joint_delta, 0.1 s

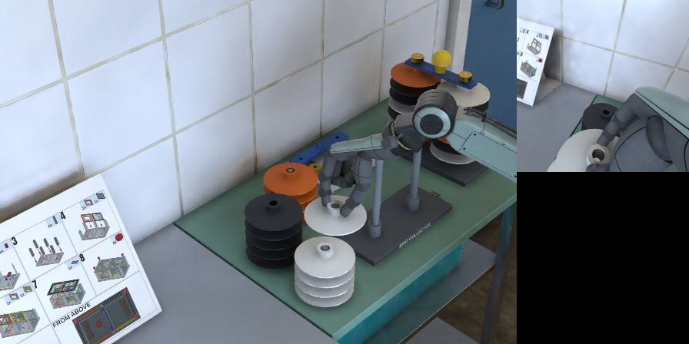R joints -40 -8 122 1 -70 35, 412 335 203, -9 41 -91, 97 22 0, 14, tips 20 32 149, 21 77 150, 8 53 82, -14 48 73. Torso joints 794. Base. Camera -613 1113 1213, 70 -41 -59, -53 -85 -3

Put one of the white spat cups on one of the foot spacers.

R542512565521420470486t501512497i502487497m500500497r500501498 B500500500
